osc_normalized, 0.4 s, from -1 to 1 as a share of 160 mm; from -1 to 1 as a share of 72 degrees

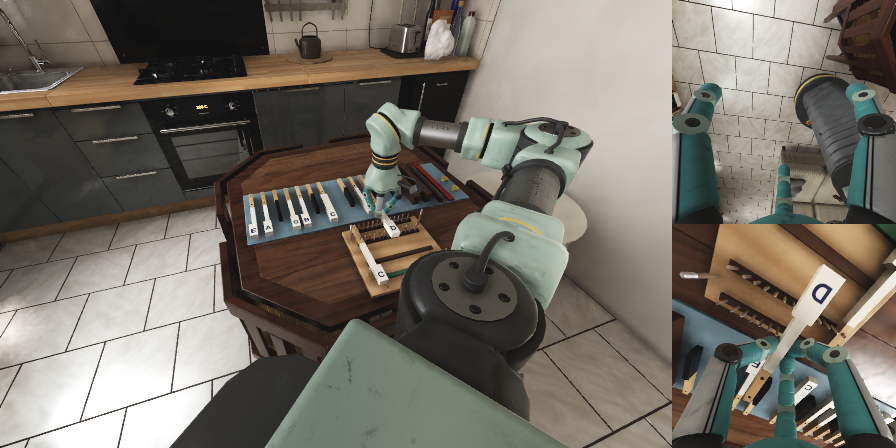R 277 -594 832, -3 -5 -100, 62 78 -5, 10, tips 0 -16 147, 8 8 144, -7 9 144. L 523 136 1081, 0 0 -100, 0 -100 0, 142, tips 0 82 147, 71 -41 147, -71 -41 147. Base. Head -56 43. Camera 71 -71 1297, 41 -61 -68, -83 -56 0

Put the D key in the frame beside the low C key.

[-0.210, 0.444, -0.001, -0.014, 0.012, -0.001, 1.00, 0.000, 0.000, 0.000, 0.000, 0.000, 0.000, 0.000, 0.000, 0.000, 0.000, 0.000, 0.000, 0.000, 0.000, 0.000, -1.00, 0.000, 0.000, 0.000, 0.000, 0.000, 0.000, 0.000, 0.000, 0.000, 0.000, 0.000, 0.000, 0.000, 0.000]
